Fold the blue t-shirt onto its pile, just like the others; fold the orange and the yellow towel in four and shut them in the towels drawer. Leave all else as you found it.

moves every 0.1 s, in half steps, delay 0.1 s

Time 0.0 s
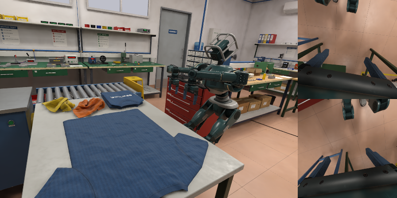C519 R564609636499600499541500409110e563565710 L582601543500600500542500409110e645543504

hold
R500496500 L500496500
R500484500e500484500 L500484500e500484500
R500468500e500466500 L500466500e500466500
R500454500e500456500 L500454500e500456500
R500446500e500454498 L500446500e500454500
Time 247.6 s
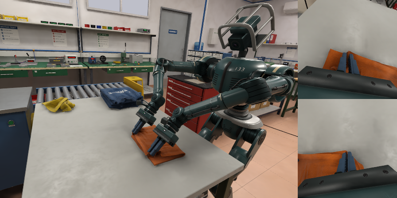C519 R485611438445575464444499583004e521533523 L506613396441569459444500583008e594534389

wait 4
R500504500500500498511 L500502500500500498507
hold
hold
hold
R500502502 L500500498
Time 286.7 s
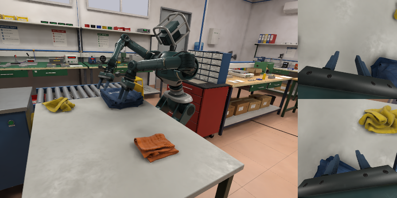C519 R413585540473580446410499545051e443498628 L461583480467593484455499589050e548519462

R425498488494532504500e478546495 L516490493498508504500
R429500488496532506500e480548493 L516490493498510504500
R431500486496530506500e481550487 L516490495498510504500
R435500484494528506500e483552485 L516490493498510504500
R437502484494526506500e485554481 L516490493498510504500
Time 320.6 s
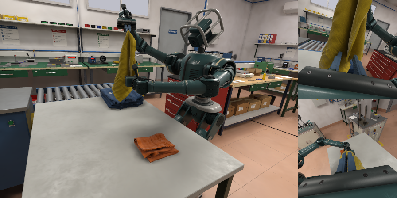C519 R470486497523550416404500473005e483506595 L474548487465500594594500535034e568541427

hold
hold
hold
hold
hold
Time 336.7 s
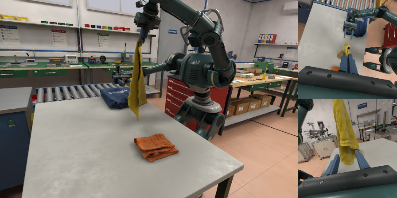C519 R469559498551505414414500449048e484563607 L489498465475587543586500551003e569485451

hold
hold
R500500500
hold
hold
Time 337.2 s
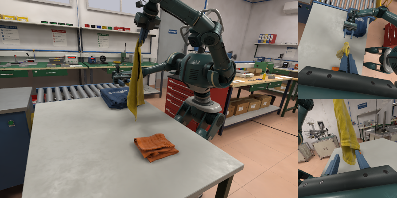C519 R469560498551505414414500449048e484563607 L489498465475587543586500551003e569485451

hold
hold
hold
hold
hold
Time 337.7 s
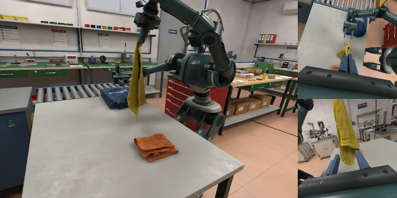C519 R469560498551505414414500449048e484563607 L489498465475587543586500551003e569485451

hold
hold
hold
hold
hold
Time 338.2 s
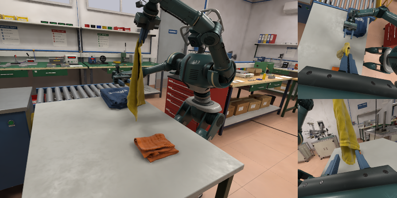C519 R469560498551505414414500449048e484563607 L489498465475587543586500551003e569485451

hold
hold
hold
hold
hold
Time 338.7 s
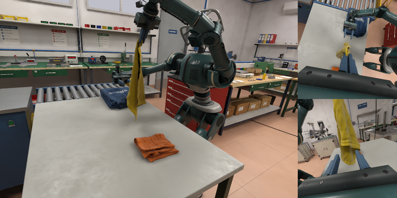C519 R469560498551505414414500449048e484563607 L489498465475587543586500551003e569485451

hold
hold
hold
hold
hold
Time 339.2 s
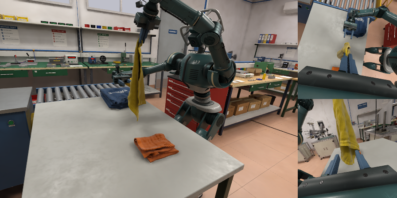C519 R469560498551505414414500449048e484563607 L489498465475587543586500551003e569485451

hold
hold
hold
hold
hold
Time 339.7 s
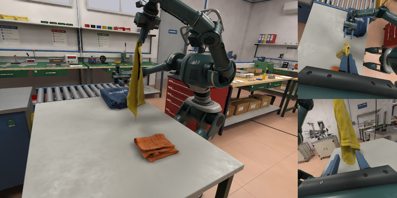C519 R469560498551505414414500449048e484563607 L489498465475587543586500551003e569485451

R502500500500504500500 L502500500500494500500
R504500498500510500500e503496518 L502500502500488500500
R506498496500516500500e506496528 L504498502500482500500
R508496496498522500500 L504500502500478500500
R508498496498524500500 L504500502500474502500
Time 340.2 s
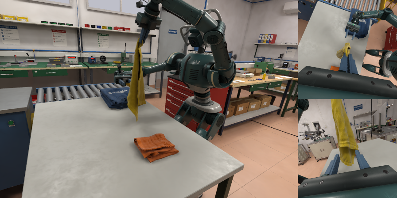C519 R470559497543504410410500457048e485562610 L489498465471587540581500559003e572483450

R508498496500524500500 L506500502500474502500
R508498496500524500500 L506498502500474500500
R508500496500522500500 L504498502500474500500e528480502
R508500496500522500500 L504500502500476500500
R508498496500524500500 L506500502500476500500
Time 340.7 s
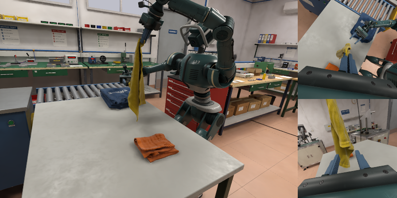C519 R472559496522504403403500478048e488562619 L490498466462587532565500576003e580479448

R508500496500524500500 L504500500500474500500
R506498496500524500500 L504498502500474500500
R508498496500522500500 L506498502500474502500
R508496496500522502500 L506500502500474502500
R508496494500524502500 L504498502500474500500e516494503
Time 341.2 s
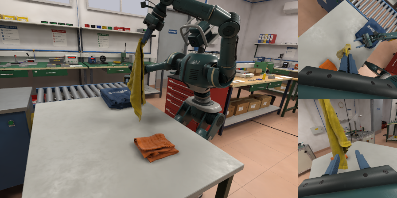C519 R475559495501504400400500499048e489558624 L492498466455586523545500589003e586475449

R508496496498524500500 L504498502500476500500
R508498496498524500500 L504500502500476500500e512496503
R506498496500522500500 L506500502500476500500
R504500498500518500500 L504498502500480500500e508496502
R504500498500514500500 L502498502500484500500
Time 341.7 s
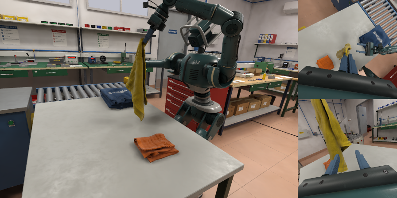C519 R477558494480503402402500520048e485545622 L493498467451587512525500597003e590473450

hold
hold
hold
L500500500
hold
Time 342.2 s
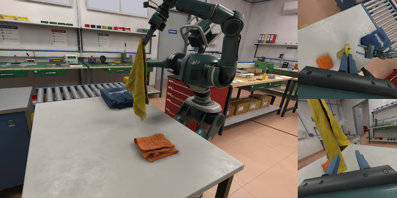C519 R477558494475503403403500525048e484544621 L493498467451587510520500598003e591472450

hold
hold
hold
hold
hold
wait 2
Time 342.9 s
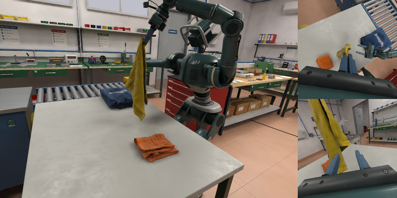C519 R477558494475503403403500525048e484544621 L493498467451587510520500598003e590472450

hold
hold
hold
hold
hold
R500502500500508500503
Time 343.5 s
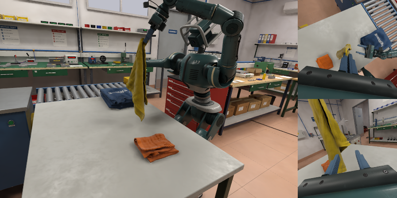C519 R477558494475503403403500525048e484544621 L493498467451587510520500598003e591472450

R502504498500514500509
R502506496500522500500
R502508494500528500506
R500508492500532502500
R500508492500532502506
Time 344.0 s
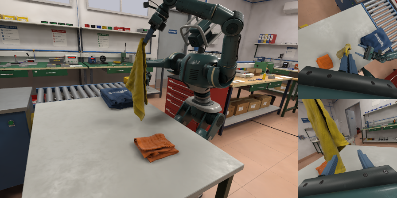C519 R477559493461503408408500539063e482544616 L493498467451587510520500598003e590472450

R500508492498532500500
R499506490498532500504
R489504483500532502500
R477504477500532502504
R472506472498532502500
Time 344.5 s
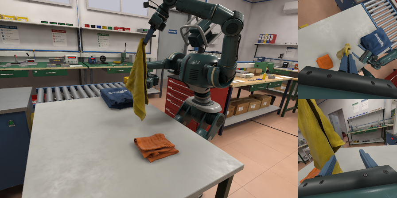C519 R477561490436502424424500564073e479550599 L493498467451587510520500598003e590472450

R472504468498530502500
R484500467500524502500
R498498468500516502500
R508498470498508500500
R511498475500504500503 L500500500
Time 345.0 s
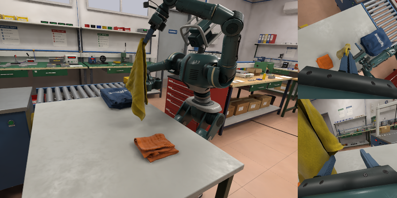C519 R471562483420501440440499580077e480554580 L493498467451587510520500598003e590472450

R509498486
hold
R500498500
hold
hold
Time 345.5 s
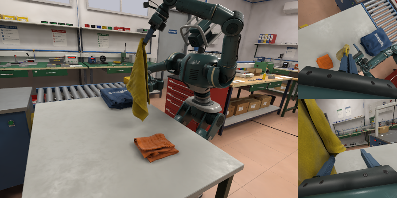C519 R473562479418500443443499582080e481555575 L493498467451587510520500598003e591473450

hold
hold
hold
hold
hold
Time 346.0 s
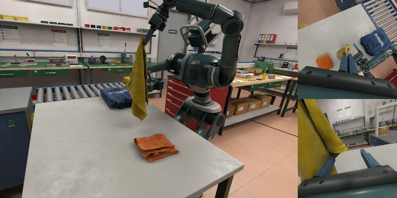C519 R473562479418500443442499582080e481555575 L493498467451587510520500598003e591473450

hold
hold
hold
hold
hold
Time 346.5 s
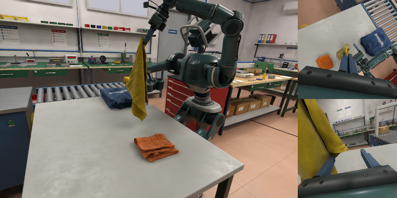C519 R473562479418500442442499582080e481555575 L493498467451587510520500598003e591473450

hold
hold
hold
hold
hold
R502496492498498500500
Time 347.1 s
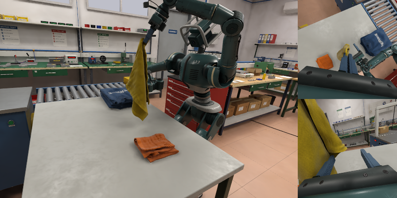C519 R473562479418500442442499582080e481555575 L493498467451587510520500598003e591473450

R503492486
R503484484
R503476484
R503470488
R500468492
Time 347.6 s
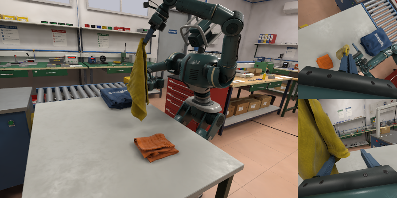C519 R474557475419500442442500581080e481554572 L493498467451587510520500598003e590472450

R500472496
R500478498
R500488500
R500496500
hold
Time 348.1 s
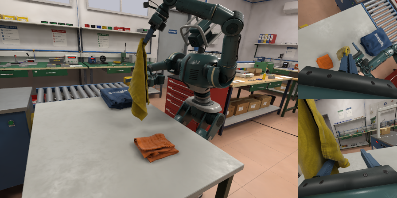C519 R474552474419500442442500581080e480551571 L493498467451587510520500598003e590472450

hold
hold
hold
hold
hold
hold
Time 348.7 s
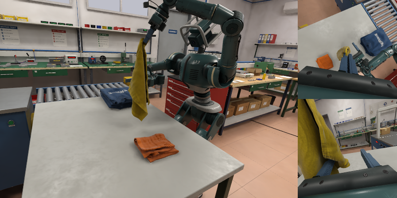C519 R474552474419500442442500581080e480551571 L493498467451587510520500598003e591473450

hold
hold
hold
R506498506
R511496513
R515496519
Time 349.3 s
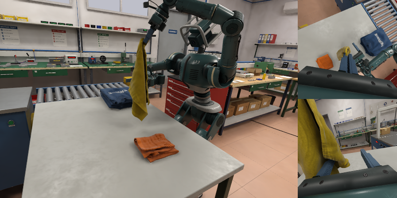C519 R475552475419500442442500581080e480551571 L493498467451587510520500598003e591473450

R515496525e495494514
R512498529e495492516
R508498531
R502500532
R496500532
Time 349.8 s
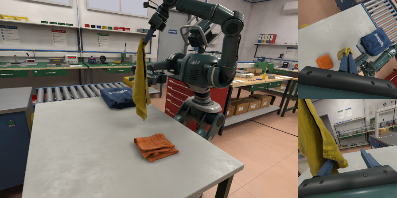C519 R478551481419500442442500581080e479550575 L493498467451587510520500598003e591473450

R494500528
R495500522
R497500512
hold
hold
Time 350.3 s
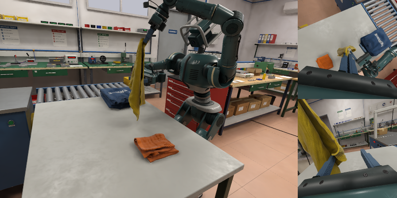C519 R477551488419500442442500581080e478550582 L493498467451587510520500598003e590473450

hold
hold
hold
hold
hold
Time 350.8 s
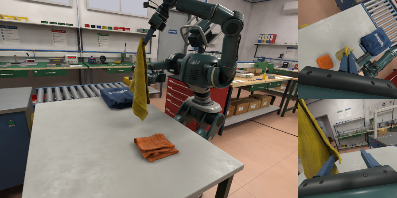C519 R477551488419500442442500581080e478550582 L493498467451587510520500598003e590473450

hold
hold
hold
hold
hold
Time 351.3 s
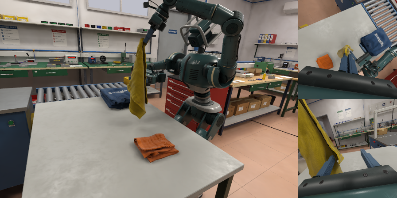C519 R477551488419500442442500581080e478550582 L493498467451587510520500598003e590473450

hold
hold
hold
hold
hold
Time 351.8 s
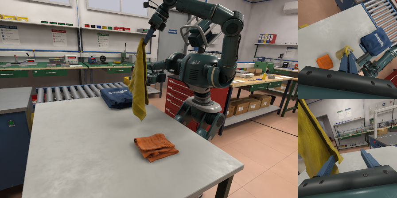C519 R477551488419500442442500581080e478550582 L493498467451587510520500598003e590473450

hold
hold
hold
hold
hold
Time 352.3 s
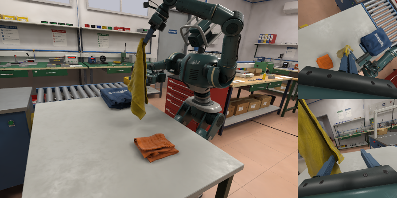C519 R477551488419500442442500581080e478550582 L493498467451587510520500598003e590473450

hold
hold
hold
hold
hold
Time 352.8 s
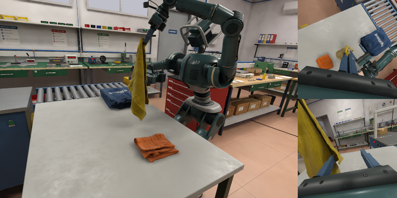C519 R477551488419500442442500581080e478550582 L493498467451587510520500598003e590473450

hold
hold
hold
hold
hold
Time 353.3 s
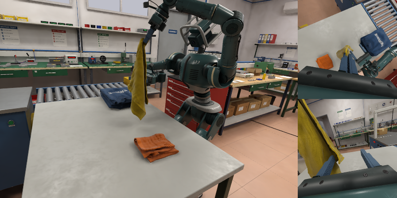C519 R477551488419500442442500581080e478550582 L493498467451587510520500598003e590473450

hold
hold
hold
hold
hold
hold
